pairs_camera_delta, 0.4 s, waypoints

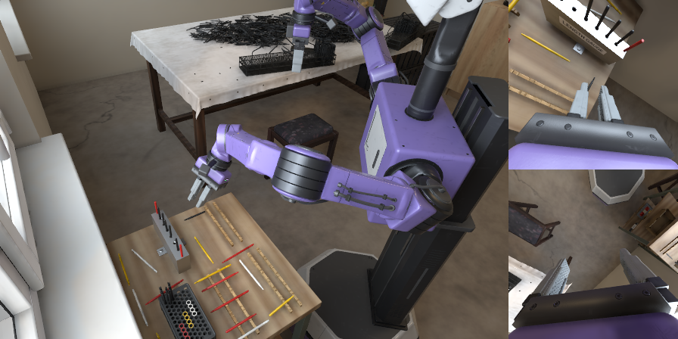R 141 -349 1106, -5 76 65, -16 64 -75, 94. L -164 86 981, -48 80 36, -77 -58 27, 22. Camera 789, 4 -76 -65

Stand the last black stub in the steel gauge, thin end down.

R: position x=+0 y=+0 z=+0 | L: position x=+8 y=+10 z=+22 rotation rx=-9.0 ry=+21.6 rz=+4.5
